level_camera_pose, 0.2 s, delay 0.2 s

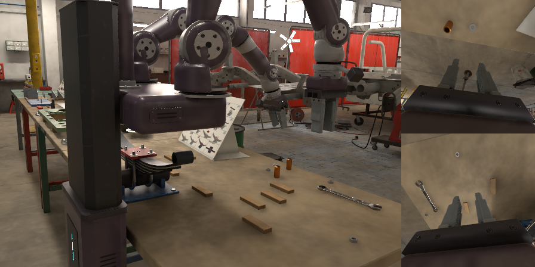R 304 153 848, 0 100 1, -85 1 -53, 32. L 331 248 1427, 31 93 19, -51 0 86, 39. Base. Camera 425, 0 20 98, 100 -2 0
R576538462500600501415501447032 L583562607531593519449500586039 B500500500

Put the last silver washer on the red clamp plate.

R576538462500600500415501447032 L582587607532593519449500586039
